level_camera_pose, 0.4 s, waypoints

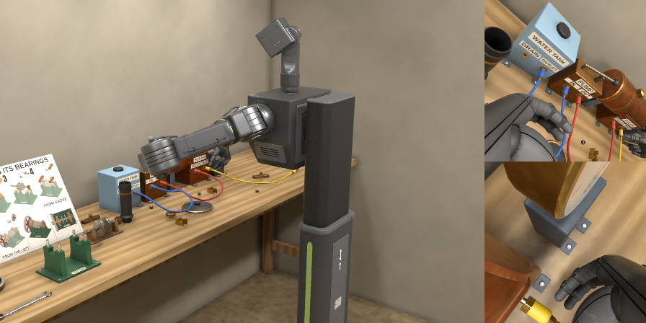R -126 764 2534, -54 70 -47, 42 71 57, 29, tips 14 18 105, 20 59 106, 5 60 106, -9 34 55, -18 34 49. L -262 616 2073, 60 11 79, 67 -61 -42, 47, tips 13 -10 105, 20 -69 106, 6 -69 105, -8 -34 55, -18 -33 50. Base. Camera 838, 0 28 96, 100 -1 0
R469691884446570453542571557029t500500500i500500500m500500500r500500500l500500500 L434654768560511579567439458047t500500500i500500500m500500500r500500500l500500500 B500500500

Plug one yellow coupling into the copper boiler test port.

R468693881447570452542571557029t499501500m500501500r500499501l500500501 Lm499499499r500500499
